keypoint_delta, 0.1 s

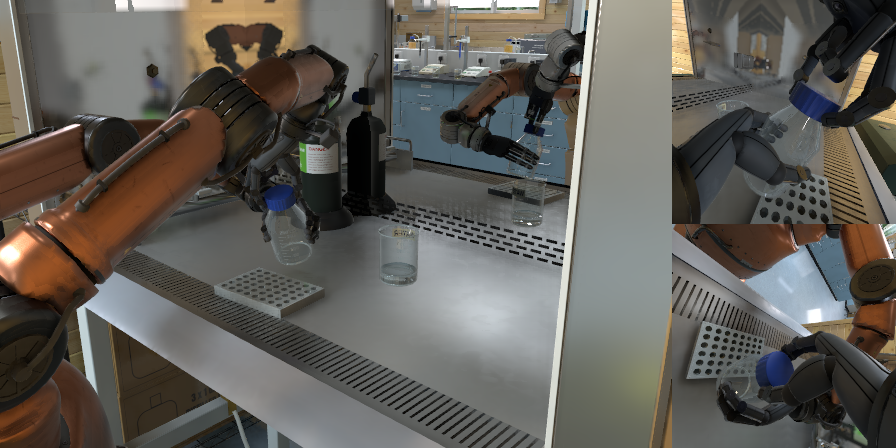R -99 296 1061, 15 94 32, -97 20 -14, 43, tips 13 9 105, 20 65 106, 6 64 105, -8 36 47. L -86 364 1070, 3 47 -88, -99 15 4, 57, tips 12 -4 104, 17 -74 105, 3 -74 106, -11 -76 102. Camera 475, 0 31 95, 100 1 0

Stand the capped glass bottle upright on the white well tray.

R499501501486505490515495507t502533491i498482496m499485495r500500500 L493499500530498496501499504t503464494i500517499m500512498r500505500
